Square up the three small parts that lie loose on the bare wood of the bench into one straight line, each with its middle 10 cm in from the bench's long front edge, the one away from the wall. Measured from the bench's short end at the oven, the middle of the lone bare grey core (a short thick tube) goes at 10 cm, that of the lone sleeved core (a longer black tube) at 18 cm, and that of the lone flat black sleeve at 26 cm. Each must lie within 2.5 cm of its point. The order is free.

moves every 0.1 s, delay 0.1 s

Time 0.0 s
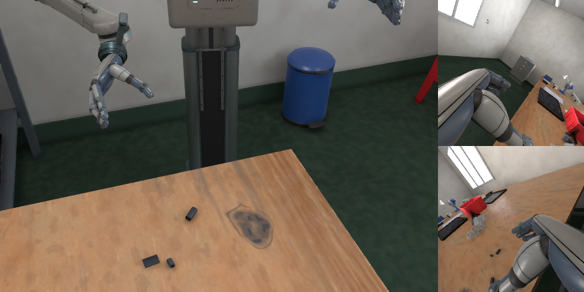C539 R450632451564541435427508433093t515490622i521603619m504605623r487605619l472601598e373591552 L565578448467533412407504536093t515510622i521397619m504395623r487394619l472398598e616579561

hold
Rm500499500
Ri498500500m500485501r500493502l500498501
Ri496500500m500461494r500464501l501481507
Ri495500500m501442477r501441485l504457503
Rm502447465r503438464l509439482
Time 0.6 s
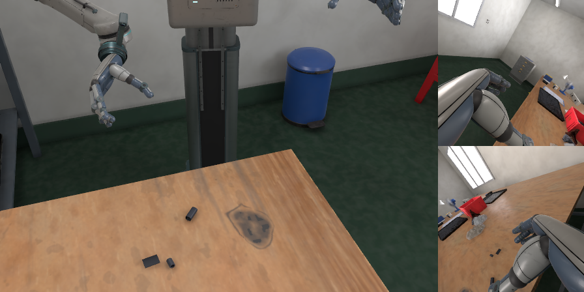C539 R450632451564541435427508433081t515490622i518603619m504568618r487572621l472583605e373591552 L565578448467533412407504536093t515510622i521397619m504395623r487394619l472398598e616579561

Rm502468470r505459461l509450468
Ri499500500m501488483r503483471
Rm501497493r501497489l503492483
Rr500499495l502498494
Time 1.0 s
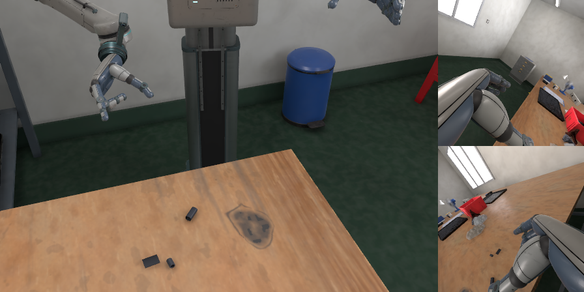C539 R450632451564541435427508433065t515490622i516603619m506537588r491532581l481533574e373591552 L565578448467533412407504536093t515510622i521397619m504395623r487394619l472398598e616579561

R500502500r500499497 L500502500
R500507500r500499497l501500498e500507500 L500507500e500507500
R500515500e500516500 L500515500e500515500
R500521500e500520499 L500521500e500520500
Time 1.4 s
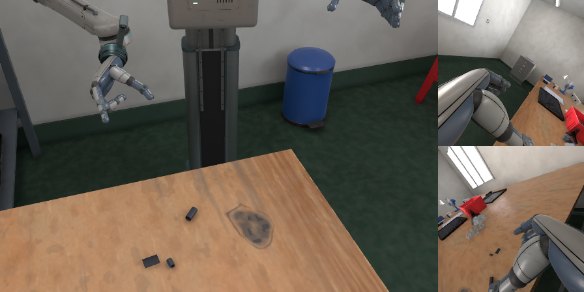C539 R450635452564541435427508433065t515490622i516603619m506537587r491532579l482533571e373594552 L565581448467533412407504536093t515510622i521397619m504395623r487394619l472398598e616582561

R500525500e501517497 L500525500e500521500
R500523500e501517498 L500523500e500521500
R500521500e500520499 L500521500e500521500
R500519500e500521500 L500519500e500520500
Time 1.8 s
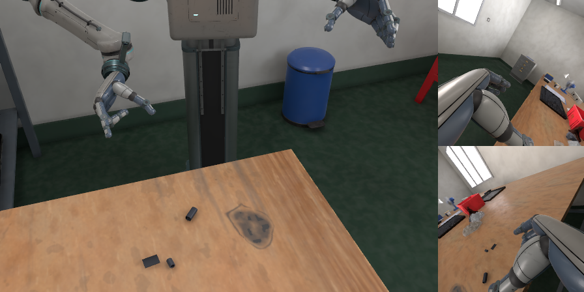C539 R450645452564541435427508432065t515490622i516603619m506537587r491532579l482533570e373602551 L565591448467533412407504536093t515510622i521397619m504395623r487394619l472398598e616592561

R500519500e500520500 L500519500e500519500
R500519500e500519500 L500519500e500519500
R500518500e500518500 L500519500e500519500
R500518500e500519500 L500519500e500519500
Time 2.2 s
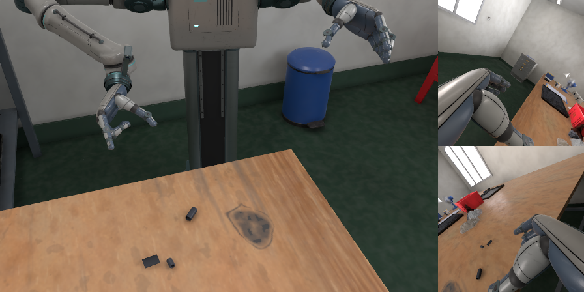C539 R450654451564541435427508433065t515490622i516603619m506537587r491532579l482533570e373611551 L565600448467533412407504536093t515510622i521397619m504395623r487394619l472398598e616600561

R500518500e500519500 L500518500e500518500
R500518500e500518500 L500518500e500518500
R500517500e500518500 L500517500e500518500
R500513500e500519502 L500513500e499516500
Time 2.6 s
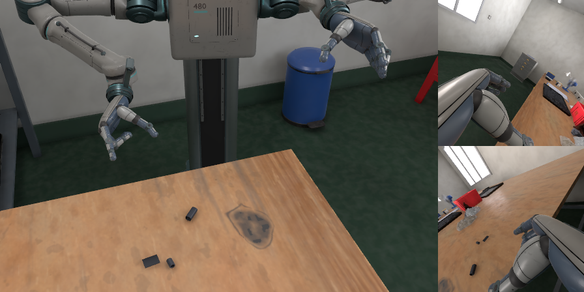C539 R450661452564541435427508433065t515490622i516603619m506537587r491532579l482533570e373619551 L565607448467533412407504536093t515510622i521397619m504395623r487394619l472398598e616608561

R500507500e499515503 L500507500e499511500
Re500507501 L500501500
hold
hold
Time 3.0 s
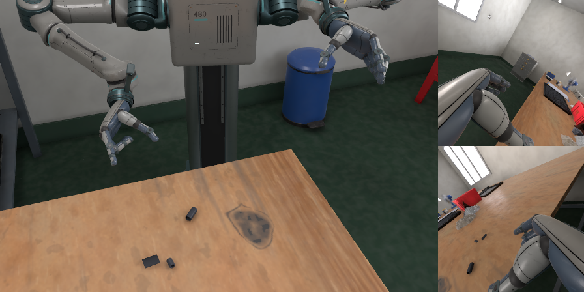C539 R450663452564541435427508433065t515490622i516603619m506537587r491532579l482533570e373622552 L565609448467533412407504536093t515510622i521397619m504395623r487394619l472398598e616610561

hold
hold
Re499505501
Re499509502
Re498509503
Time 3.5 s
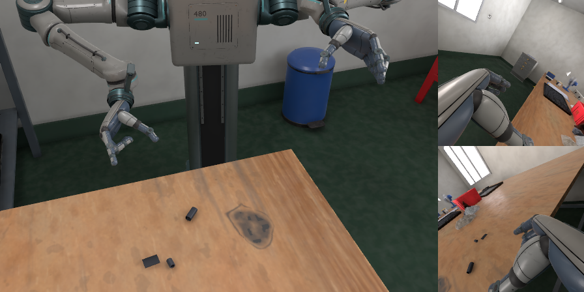C539 R450663452564541435427508433065t515490622i516603619m506537587r491532579l482533570e373624553 L565609448467533412407504536093t515510622i521397619m504395623r487394619l472398598e616610561

Re498509502
R499500500
Re500507501
Re500505500
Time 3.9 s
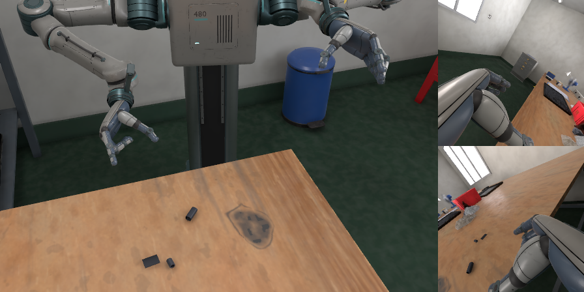C539 R450663452564541436427508432065t515490622i516603619m506537587r491532579l482533570e372627553 L565609448467533412407504536093t515510622i521397619m504395623r487394619l472398598e616611561

hold
Re500505501 Le501500500
R500499497t500509500i499493502
R499500489502498500500t500512500i499489503
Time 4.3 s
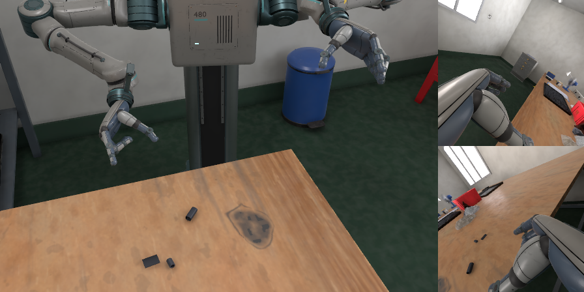C539 R450663451564541436427509432065t515490622i516603619m506537587r491532579l482533570e372629554 L565609448467533412407504536093t515510622i521397619m504395623r487394619l472398598e616611560

R501498477504494500500t500512500e502496486
R501502466506491500500t500509498i500491500
R501505458508489500500t500511490i500489490
R500506452509488501500t500511486i501487483
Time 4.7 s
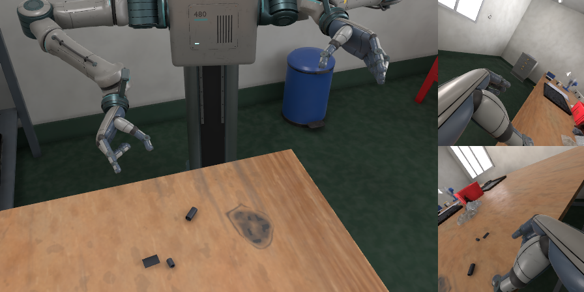C539 R451664440570546445434514426044t515504621i515590621m506537587r491532578l482533570e375625545 L565609448467533412407504536093t515510622i521397619m504395623r487394619l472398598e616611560

R500507450509487502500t501511487i502489485
R501507451509488504500t500506495i501495495e525480458
R501506453508490506500t500509497i501493500m500499498r500499497l501499499e527488460
R503508452507492509500t500502499i500500499m500499500r500500499l500500501
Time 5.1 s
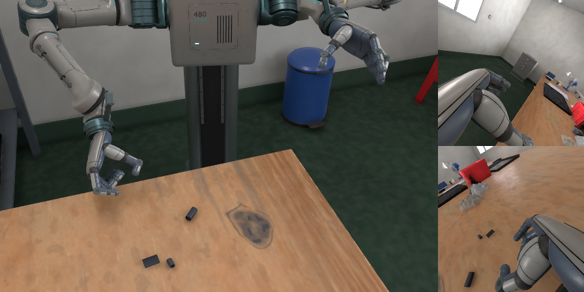C539 R452667421577555466447522418026t516517608i516578607m506537587r491532578l482533570e385617528 L565609448467533412407504536093t515510622i521397619m504395623r487394619l472398598e616610560

R506508452507495512500t501510496i501491495m500499498r500499497l501499498
R510507458507500514500t501500498i500502498m500500501r500500501l500500501
R513506467506504516500i500501500m500501501
R512504475504507516500i499504501
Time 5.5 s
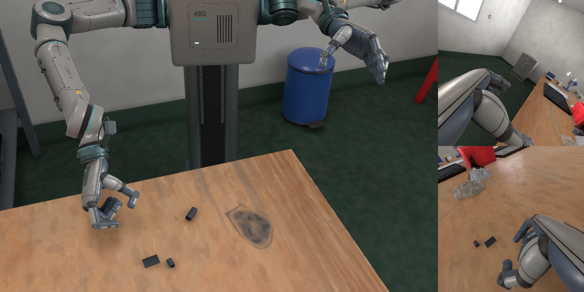C539 R455672403568570477448523418017t516523605i517574605m507536586r491531577l482532569e402614511 L565609448467533412407504536093t515510622i521397619m504395623r487394619l472398598e616611560

R511503480502510516500
R510503484502511515500t500499500
R511503486502512515500
R511503487502513514500
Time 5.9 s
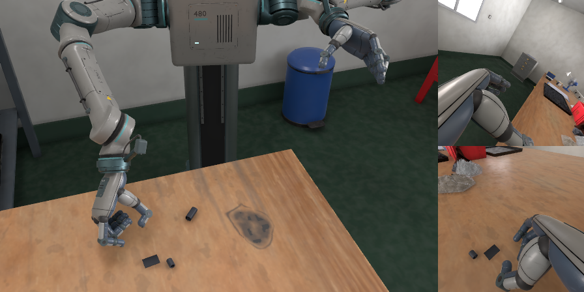C539 R460674394548583473434514426021t517520605i516576606m506537587r491531578l482532570e420610503 L565609448467533412407504536093t515510622i521397619m504395623r487394619l472398598e616611560

R510503489502512514500
R509503491502511512500
R508502493501510510500
R505503494501507507500
